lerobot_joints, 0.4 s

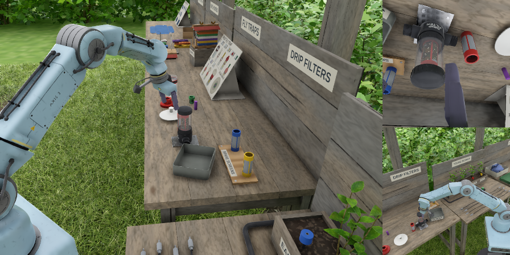R joints -5 49 5 65 -28 66 10, 737 66 194, 19 -6 -98, 27 96 -1, 72. Torso joints 576. Camera -60 -641 669, 71 51 -49, 59 -81 1
{"j1.pos": -4.7, "j2.pos": 48.9, "j3.pos": 4.6, "j4.pos": 64.6, "j5.pos": -28.1, "j6.pos": 65.9, "j7.pos": 10.1, "grip.pos": 100, "t1.pos": 576.2}

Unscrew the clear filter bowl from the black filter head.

{"j1.pos": -5.1, "j2.pos": 49.8, "j3.pos": 4.5, "j4.pos": 63.4, "j5.pos": -28.2, "j6.pos": 66.1, "j7.pos": 10.3, "grip.pos": 100, "t1.pos": 576.2}
